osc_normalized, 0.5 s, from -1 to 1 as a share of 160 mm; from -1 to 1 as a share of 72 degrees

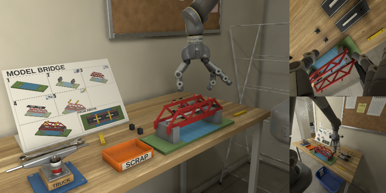R 518 -18 147, -3 -3 -100, -71 -70 4, 96, tips 0 -67 176, 30 124 157, 0 53 178, -30 124 157. Camera -58 759 370, 73 -63 -27, -66 -75 -4

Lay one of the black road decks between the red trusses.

[0.150, -0.479, -0.116, 0.019, -0.009, 0.407, 0.00, 0.000, 0.057, -0.003, 0.000, 0.000, 0.000, 0.000, -0.038, -0.003, 0.000, 0.000, 0.000]
